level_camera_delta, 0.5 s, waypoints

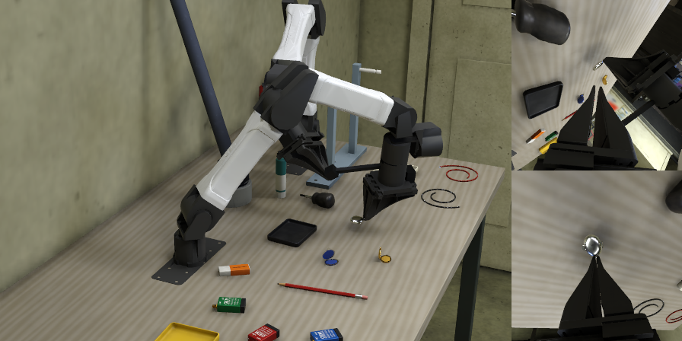R 245 802 1673, -3 98 22, -24 -22 95, 3. L 163 737 1742, 50 67 -54, 70 -69 -20, 6. Camera 1686, 0 39 92, 100 0 0

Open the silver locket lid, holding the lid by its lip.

R483488498527572546497 L494525440519540471501
